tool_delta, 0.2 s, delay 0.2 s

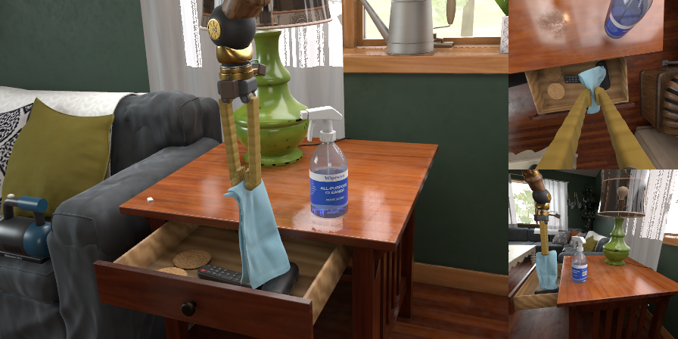R -45 404 1104, 1 100 0, 91 -1 -42, 7. Camera 1188, -2 33 94, 100 7 0

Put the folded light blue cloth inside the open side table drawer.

R499423549501500500498
